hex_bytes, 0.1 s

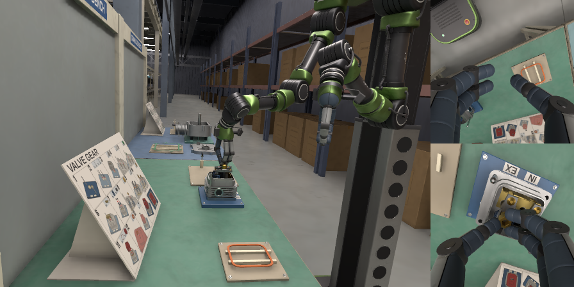R 46 285 1102, 0 100 -1, 56 -1 -83, 4, tips 0 -10 145, 12 12 146, -12 9 147. L 302 118 757, 0 100 0, -39 0 -92, 20, tips 0 19 145, 12 -18 146, -12 -18 147. Base. Camera 437, 1 19 98, 100 -6 0

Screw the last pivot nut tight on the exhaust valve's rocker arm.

8087FB8027E6804A9DFFF80080D7F38007F37FF800800800800800800800800800D79800800800800800800800800800800800800
